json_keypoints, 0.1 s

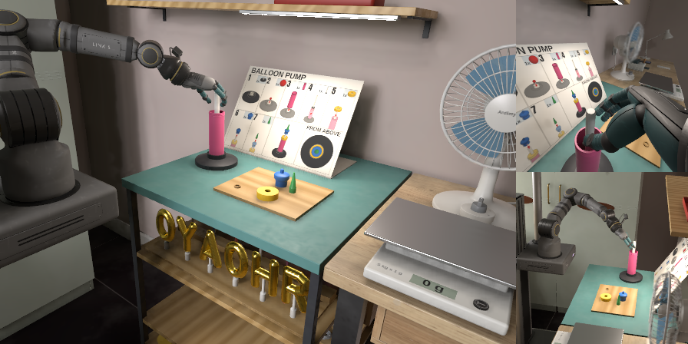R 540 -64 1077, 65 6 -76, 19 -98 8, 33, tips 13 15 105, 18 60 105, 3 61 106. Base. Camera -267 -778 1300, 76 53 -38, 58 -81 5
{"arm": {"points": [462.5, -71.7, 1168.4, 534.9, -38.2, 1075.0, 545.0, -90.1, 1079.2], "thumb": [12.6, 14.5, 104.7], "index": [17.9, 59.8, 105.2], "middle": [3.2, 60.5, 105.6]}, "base": [0.0, 0.0, 0.000]}

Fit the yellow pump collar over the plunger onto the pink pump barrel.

{"arm": {"points": [426.3, -77.6, 1191.0, 481.6, -23.2, 1090.1, 506.9, -104.3, 1096.2], "thumb": [12.6, -3.5, 104.6], "index": [17.9, 78.8, 105.2], "middle": [3.2, 78.6, 105.6]}, "base": [0.0, -0.1, 0.000]}
